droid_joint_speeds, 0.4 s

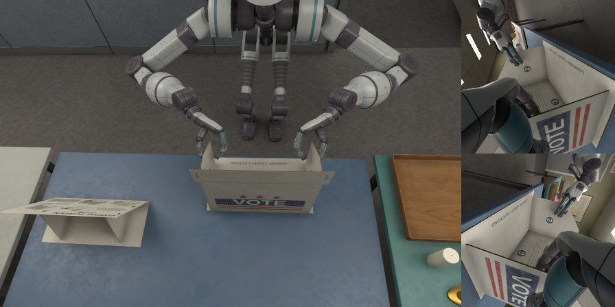R joints 68 58 -30 129 54 -39 -60, 743 -171 917, 93 4 -36, -4 100 0, 38, tips 22 25 153, 29 84 154, 6 83 154. L joints 60 63 -22 133 50 -38 -54, 716 223 917, 93 5 -36, -5 100 0, 40, tips 21 -25 153, 29 -86 154, 6 -84 154. Torso joints 275. Base. Camera 1316 55 1999, -47 -12 -87, -12 99 -7

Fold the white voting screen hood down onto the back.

[0.55, -0.03, 0.04, -0.04, 0.44, -0.45, 0.07, 0.60, 0.000, 0.003, -0.001, 0.000, 0.004, 0.001, 0.000, 0.006, -0.001, 0.61, -0.05, 0.02, -0.03, 0.48, -0.53, 0.05, 0.60, 0.001, -0.005, 0.000, -0.001, -0.003, 0.000, 0.000, -0.004, 0.001, 0.001, 0.000, 0.000, 0.000]
